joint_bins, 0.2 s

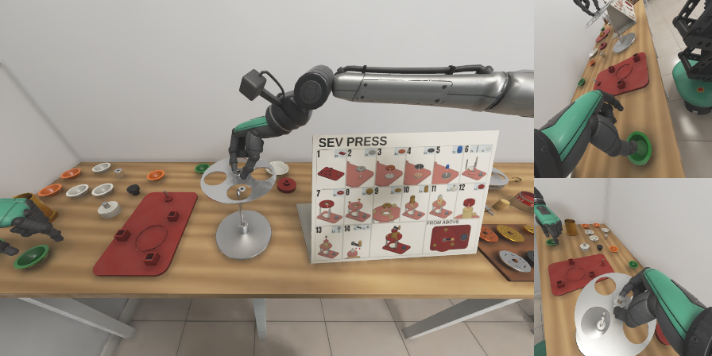R joints 119 35 -102 104 107 -44 35, 466 62 196, -24 29 -93, 76 64 0, 10, tips 15 29 124, 15 64 125, 7 45 62, -10 43 56, -22 42 51. L joints 71 99 -74 82 134 -79 -89, 364 526 64, -2 -3 -100, -40 92 -2, 44, tips 15 -6 124, 15 -86 125, 6 -44 74, -10 -40 66, -22 -39 59. Torso joints 236. Base. Head 0 32. Camera 149 0 437, 77 0 -64, 0 -100 0

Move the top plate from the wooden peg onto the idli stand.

128 128 128 128 128 128 128 0 128 128 128 128 128 128 128 128 128 128 128 128 128 128 128 126 122 128 106 128 116 107 115 128 128 128 128 128 128 128 128 128 128 128 128 128 128 128 128 128 128 128 128 128
